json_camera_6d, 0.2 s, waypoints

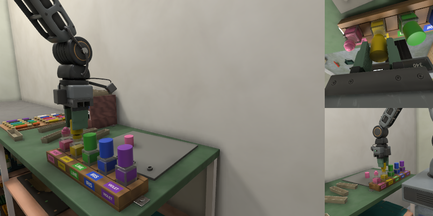R -233 41 502, -2 99 15, 74 12 -66, 31. Base. Camera 250, -1 -98 -18
{"arm": {"position": [-0.233, 0.041, 0.502], "rotation": [0.671, -0.100, 0.735, 0.741, 0.115, -0.661], "gripper": 0.031}, "base": [0.000, 0.000, 0.000]}

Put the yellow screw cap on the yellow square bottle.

{"arm": {"position": [-0.232, 0.046, 0.504], "rotation": [0.671, -0.076, 0.738, 0.741, 0.112, -0.662], "gripper": 0.026}, "base": [0.000, 0.000, 0.000]}
